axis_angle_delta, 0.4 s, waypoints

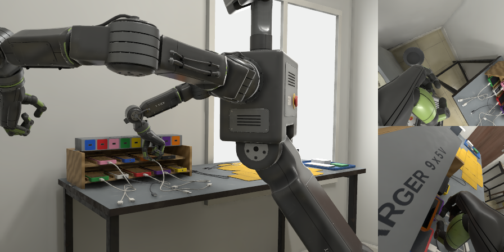R 532 -246 82, 4 4 -100, -52 -85 -5, 1, tips 17 35 107, 19 58 108, 7 45 63, -10 43 56, -22 42 51. L 472 418 267, -5 -91 -42, -55 -33 77, 12, tips 17 -28 106, 17 -66 107, 6 -43 74, -10 -40 66, -22 -39 60. Base. Camera -238 1072 303, 42 -91 -5, -91 -42 1

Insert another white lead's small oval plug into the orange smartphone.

right position: 0.3 -0.3 0.2; rotation: -0.27 -0.85 -0.45 0.2; gripper: 0.0; thumb: 0.5 2.5 -1.7; index: 0.5 -2.2 -1.7; middle: 0.0 -0.1 0.1; ring: 0.0 0.0 0.0; little: 0.1 0.0 0.1
left position: 0.0 -0.1 -0.1; rotation: 0.28 0.96 -0.07 0.3; gripper: 1.2; thumb: 0.0 0.0 0.0; index: 0.0 0.0 0.0; middle: 0.0 0.0 0.0; ring: 0.0 0.0 0.0; little: 0.1 0.0 -0.1
base: 0.0 0.0 0.0
